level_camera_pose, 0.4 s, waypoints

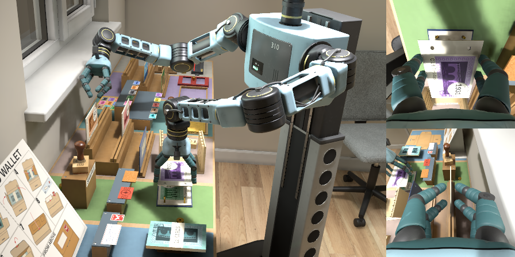R -298 552 1428, -2 58 -81, -100 1 3, 15, tips 19 -15 131, 19 16 131, -19 15 131, -19 -15 131. L -15 723 1197, 0 100 0, -100 0 -3, 97, tips 19 57 132, 19 -57 133, -19 -57 133, -19 57 133. Base. Camera 795, 2 42 90, 100 -6 0
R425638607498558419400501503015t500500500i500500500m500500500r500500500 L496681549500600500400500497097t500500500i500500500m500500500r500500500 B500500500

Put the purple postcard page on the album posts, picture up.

R425639607498558419400500503014r500500499 L497688551500600500400500497082t500491502i500514502m500514502r500486502
